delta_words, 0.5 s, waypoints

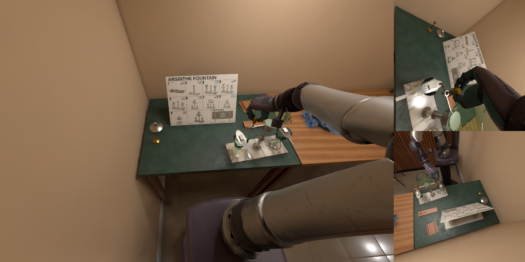R 253 504 454, 16 97 18, -76 0 65, 13, tips 15 34 124, 24 62 125, 6 61 125, -10 43 56, -22 42 51. Base. Camera 795, 0 79 61, 100 0 0

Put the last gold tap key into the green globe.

R right 2 tipaway 0 close 13t503527488i498485495m499488494r500499500l500500500 B500500500
